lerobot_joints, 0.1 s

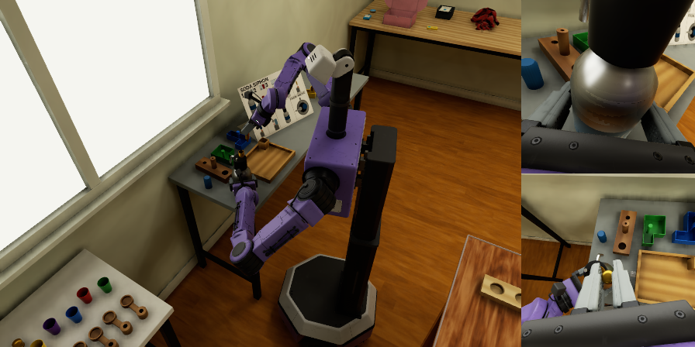R joints 131 46 80 136 -64 -99 -60, 422 -100 347, 62 1 -78, 1 -100 0, 16. L joints 53 45 92 117 9 18 40, 446 -55 98, 41 -84 -36, -90 -44 0, 89. Torso joints 768. Base. Camera -34 1070 1253, 24 -69 -68, -96 -29 -5
{"right_j1.pos": 130.9, "right_j2.pos": 45.5, "right_j3.pos": 80.0, "right_j4.pos": 135.6, "right_j5.pos": -64.4, "right_j6.pos": -99.4, "right_j7.pos": -60.0, "right_grip.pos": 17, "left_j1.pos": 52.8, "left_j2.pos": 44.7, "left_j3.pos": 91.5, "left_j4.pos": 116.9, "left_j5.pos": 9.2, "left_j6.pos": 18.4, "left_j7.pos": 39.6, "left_grip.pos": 94, "t1.pos": 767.9, "forward.pos": 0.0, "left.pos": 0.0, "turn_left.pos": 0.0}

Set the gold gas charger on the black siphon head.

{"right_j1.pos": 132.5, "right_j2.pos": 40.8, "right_j3.pos": 80.7, "right_j4.pos": 137.0, "right_j5.pos": -61.6, "right_j6.pos": -98.3, "right_j7.pos": -55.2, "right_grip.pos": 0, "left_j1.pos": 52.6, "left_j2.pos": 44.8, "left_j3.pos": 91.7, "left_j4.pos": 117.2, "left_j5.pos": 9.0, "left_j6.pos": 18.4, "left_j7.pos": 39.6, "left_grip.pos": 86, "t1.pos": 767.8, "forward.pos": 0.0, "left.pos": 0.0, "turn_left.pos": 0.0}
